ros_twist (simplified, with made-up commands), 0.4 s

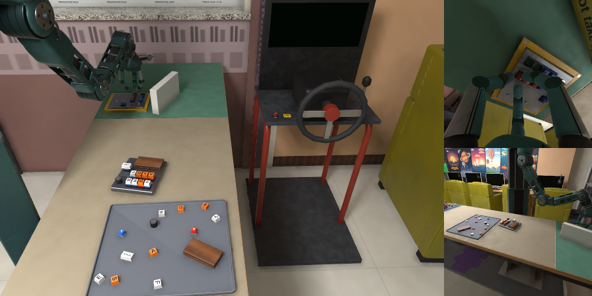R 466 351 851, 0 0 -100, -58 -81 0, 18, tips 0 -17 152, 15 9 153, -15 9 152. Base. Camera -61 -949 1495, 50 64 -58, 79 -62 1

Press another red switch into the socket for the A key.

twist: {linear: {x: -0.009, y: -0.012, z: -0.003}, angular: {x: 0.00, y: 0.00, z: 0.00}}
gripper: {position: 0.008}
thumb: {thumb_x: 0.000, thumb_y: 0.008, thumb_z: 0.000}
index: {index_x: -0.014, index_y: -0.008, index_z: 0.000}
middle: {middle_x: 0.011, middle_y: -0.006, middle_z: 0.000}
cmd_vel: {linear: {x: 0.000, y: 0.000}, angular: {z: 0.000}}
